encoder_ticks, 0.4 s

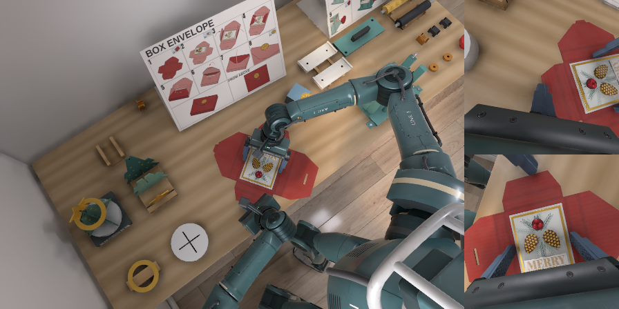R joints 61 60 -80 104 -89 67 -60, 412 -225 836, -6 35 -93, 99 15 0, 110. L joints 65 7 -99 106 -151 85 89, 398 -76 836, 54 -14 -83, -28 -96 -2, 0. Torso joints 399. Base. Camera 355 80 1871, 14 -26 -96, -88 -48 0
2746,2735,1134,3230,1037,2813,1362,110,2792,2129,917,3251,331,3010,3055,0,399,0,0,2048

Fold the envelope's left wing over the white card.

2742,2729,1130,3220,1037,2811,1359,110,2816,2115,928,3250,360,3018,3055,0,397,0,0,2048
